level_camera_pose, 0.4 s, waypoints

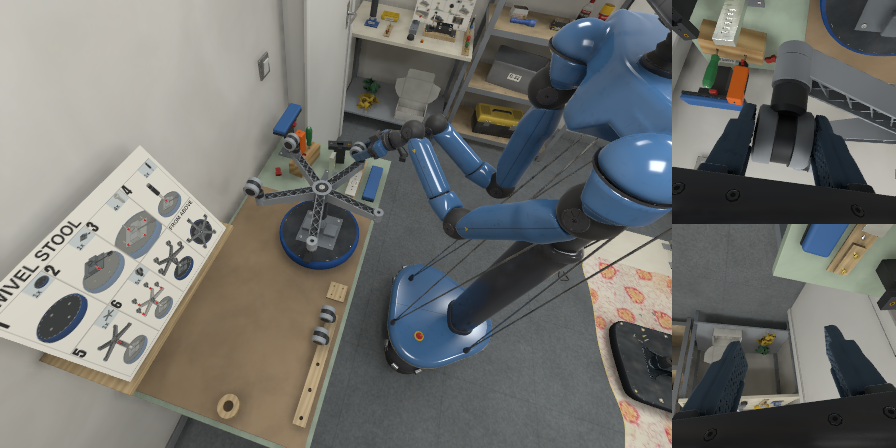R 379 865 1050, -11 82 56, -98 0 -20, 72. L 143 777 866, -64 70 31, -43 1 -90, 50. Base. Camera 1129, 6 82 57, 100 -7 0
R595716513489582556402500480072 L536694466436570531457501410050 B500500500

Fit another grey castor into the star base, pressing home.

R594717513489582556402500480072 L536701466439573530457501410040
